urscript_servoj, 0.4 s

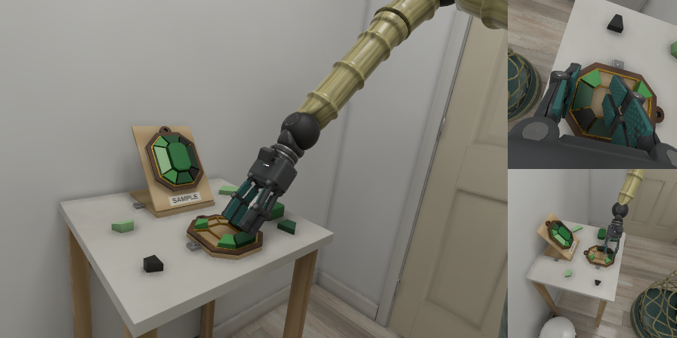R joints 125 29 28 123 1 -10 86, 599 -30 68, 1 63 -78, 100 -3 0, 43. Torso joints 627. Base. Camera 196 348 325, 69 -68 -26, -68 -73 11
servoj([2.1843, 0.5068, 0.4832, 2.1459, 0.0155, -0.1816, 1.4931])
rq_move(157)
set_torso([0.627])
set_base([0.000, 0.000, 0.0000])

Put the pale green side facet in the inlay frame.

servoj([2.2049, 0.5537, 0.4417, 2.0547, 0.0716, -0.2056, 1.5258])
rq_move(158)
set_base([0.000, 0.000, 0.0002])
